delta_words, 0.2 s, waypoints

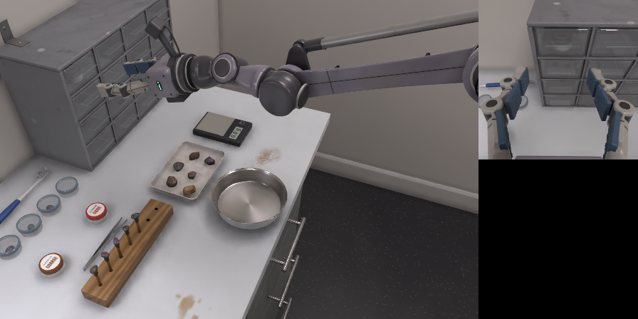R -223 428 688, -88 29 36, 38 1 92, 72. Camera 662, 0 68 74, 100 0 0

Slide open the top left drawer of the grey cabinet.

R left 16 away 9 tipaway 2 tipleft 3
